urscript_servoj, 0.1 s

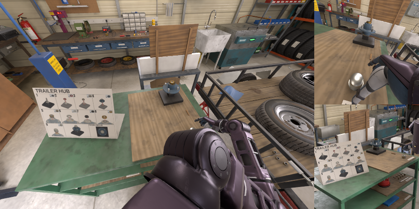R joints -52 2 79 116 81 -65 -3, 65 -465 929, 37 27 -89, 59 -81 0, 61, tips 12 -10 103, 13 89 104, 5 37 62, -8 34 55, -18 33 50. Torso joints 744. Base. Head -57 47. Camera 92 -70 1465, 38 -57 -73, -84 -55 0
servoj([-0.9055, 0.0318, 1.3787, 2.0276, 1.4075, -1.1260, -0.0456])
rq_move(62)
set_thumb([0.012, -0.010, 0.103])
set_index([0.013, 0.089, 0.104])
set_middle([0.005, 0.037, 0.062])
set_ring([-0.008, 0.034, 0.055])
set_little([-0.018, 0.033, 0.050])
set_torso([0.744])
set_base([0.000, 0.000, 0.0000])
set_head([-0.9924, 0.8170])

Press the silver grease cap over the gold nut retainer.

set_ring([-0.008, 0.034, 0.054])
set_base([0.000, 0.000, 0.0005])
